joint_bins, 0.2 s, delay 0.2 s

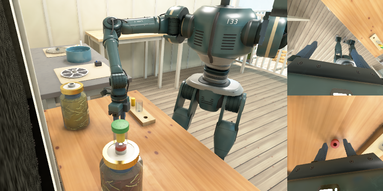R joints 90 45 -124 93 -92 56 126, 463 -263 29, 1 1 -100, -98 -21 -1, 50. L joints -12 131 42 114 -44 93 -135, 331 253 437, 0 0 -100, 0 -100 0, 110. Torso joints 438. Base. Camera 1072 226 568, -76 -46 -45, -53 85 2

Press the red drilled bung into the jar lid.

128 128 128 128 128 128 128 38 128 128 128 128 128 128 128 255 128 128 128 128
